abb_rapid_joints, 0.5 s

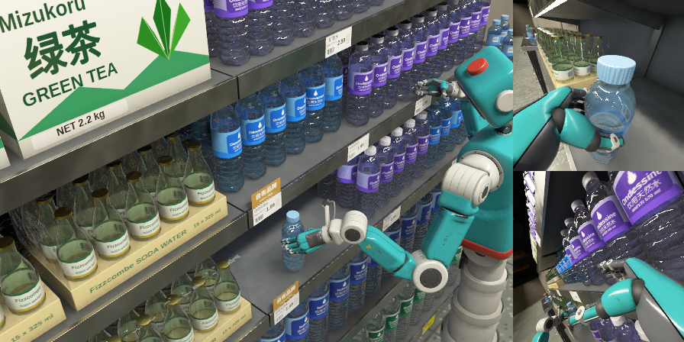R joints 31 28 21 124 -71 70 -126, 287 -121 328, -24 97 5, 93 21 28, 63, tips 10 -8 81, 14 69 82, 3 70 83, -8 70 80, -19 69 68. L joints 3 23 42 117 21 -66 70, 335 397 112, 81 -16 -57, -20 -98 0, 51, tips 9 -1 82, 14 -62 83, 2 -62 83, -9 -58 80, -19 -58 72. Torso joints 367. Camera -347 1164 988, 60 -58 -55, -71 -70 -5
T_ROB_R: MoveAbsJ [31.4,27.8,20.7,123.7,-71.3,69.7,-125.6], vmax, fine, tool0;
T_ROB_R: g_MoveTo 63.4;
T_ROB_R: Set_thumb [9.8,-7.6,81.3];
T_ROB_R: Set_index [13.9,69.4,82.1];
T_ROB_R: Set_middle [2.6,69.8,82.7];
T_ROB_R: Set_ring [-8.3,70.1,80.3];
T_ROB_R: Set_little [-18.6,68.6,67.6];
T_ROB_L: MoveAbsJ [2.5,23.2,41.7,116.9,20.9,-65.8,70.2], vmax, fine, tool0;
T_ROB_L: g_MoveTo 51.1;
T_ROB_L: Set_thumb [9.2,-0.7,82.0];
T_ROB_L: Set_index [14.0,-61.5,83.2];
T_ROB_L: Set_middle [2.4,-61.9,82.7];
T_ROB_L: Set_ring [-8.5,-58.5,80.2];
T_ROB_L: Set_little [-18.7,-58.3,72.3];
Set_torso [367.2];

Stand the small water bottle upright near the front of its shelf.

T_ROB_R: MoveAbsJ [31.4,27.8,20.7,123.6,-71.3,69.7,-125.6], vmax, fine, tool0;
T_ROB_L: MoveAbsJ [-1.2,22.0,44.6,115.5,24.0,-61.7,67.5], vmax, fine, tool0;
T_ROB_L: g_MoveTo 36.1;
T_ROB_L: Set_thumb [9.3,-15.8,81.5];
T_ROB_L: Set_index [13.9,-54.0,83.8];
T_ROB_L: Set_middle [2.6,-58.1,82.7];
T_ROB_L: Set_ring [-8.3,-55.7,80.2];
T_ROB_L: Set_little [-18.6,-58.3,72.5];
